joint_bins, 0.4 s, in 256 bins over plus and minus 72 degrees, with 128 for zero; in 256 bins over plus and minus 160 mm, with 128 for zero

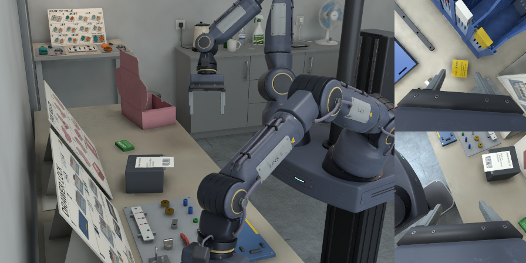R joints 22 -10 -14 131 11 51 -105, 278 -292 181, 23 40 -89, 87 -50 0, 90. L joints 5 66 -26 43 -1 55 20, 695 386 58, 21 14 -97, 55 -84 0, 70. Torso joints 533. Base. Camera 1049 934 659, -48 -80 -35, -86 51 1

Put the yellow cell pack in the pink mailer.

128 128 128 128 128 128 128 209 128 128 128 128 128 128 128 163 128 128 128 128
